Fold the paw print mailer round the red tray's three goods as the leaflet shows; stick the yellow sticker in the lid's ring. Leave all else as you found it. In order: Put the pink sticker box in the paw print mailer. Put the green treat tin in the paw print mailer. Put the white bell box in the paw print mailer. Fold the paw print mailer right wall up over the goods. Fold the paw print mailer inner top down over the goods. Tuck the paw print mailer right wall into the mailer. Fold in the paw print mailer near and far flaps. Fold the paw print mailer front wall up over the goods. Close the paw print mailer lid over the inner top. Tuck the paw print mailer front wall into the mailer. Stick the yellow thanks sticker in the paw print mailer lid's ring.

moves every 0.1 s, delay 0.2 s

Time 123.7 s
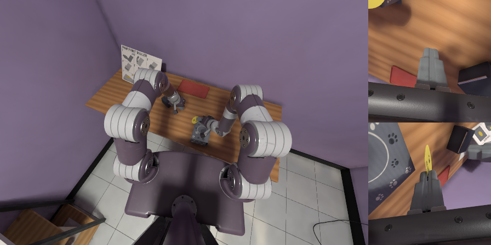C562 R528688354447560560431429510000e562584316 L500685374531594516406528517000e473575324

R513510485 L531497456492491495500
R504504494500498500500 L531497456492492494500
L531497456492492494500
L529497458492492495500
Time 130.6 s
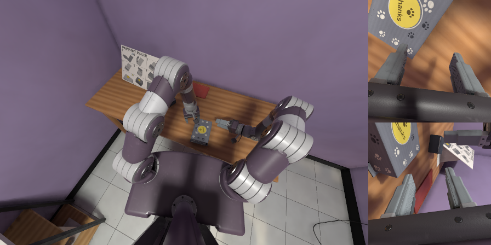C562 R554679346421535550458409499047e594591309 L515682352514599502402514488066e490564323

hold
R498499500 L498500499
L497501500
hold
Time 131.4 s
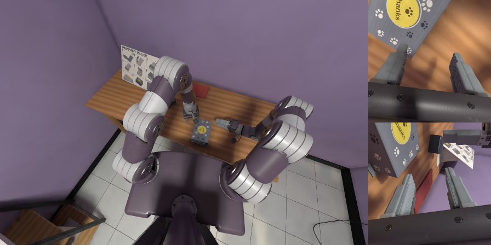C562 R554679346421535550458409499047e594591309 L514683352514599502402514488066e490565324

hold
hold
hold
hold
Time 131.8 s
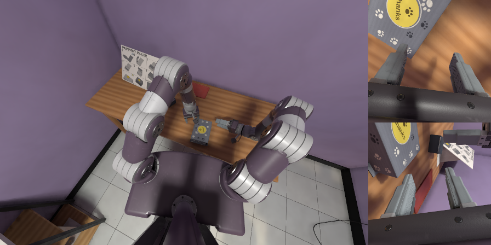C562 R554679346421535550458409499047e594591309 L514683352514599502402514488066e490565324

hold
hold
hold
hold
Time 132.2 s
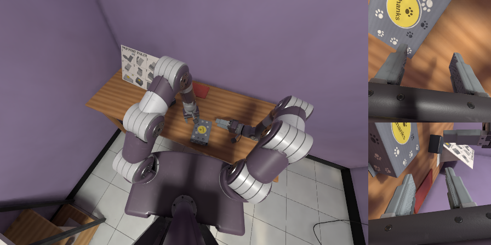C562 R554679346421535550458409499047e594591309 L514683352514599502402514488066e490565324

done
